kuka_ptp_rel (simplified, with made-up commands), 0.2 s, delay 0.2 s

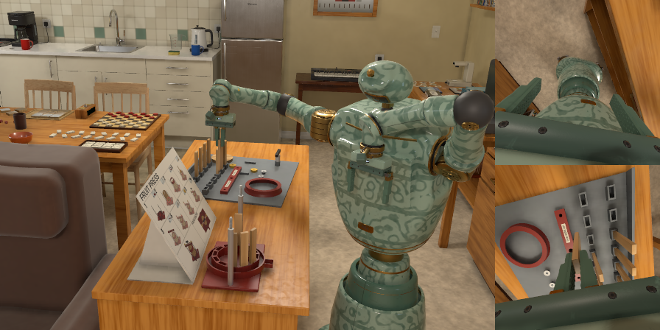R joints 103 117 -77 100 -136 131 -97, 234 -644 195, 1 -1 -100, 54 -84 2, 9. L joints 147 24 -105 136 148 -79 121, 287 72 226, 0 0 -100, 0 -100 0, 110. Torso joints 249. Base. Camera 1534 828 832, -66 -67 -35, -72 70 2

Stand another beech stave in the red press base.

R: PTP_REL {A1 3.24, A2 -3.19, A3 -2.34, A4 7.30, A5 0.68, A6 1.05, A7 9.57}
R: GRIP(0.3)
L: PTP_REL {A1 0.19, A2 0.12, A3 0.11, A4 -0.07, A5 0.31, A6 -0.19, A7 -0.09}
SET_torso({t1 -1.3})
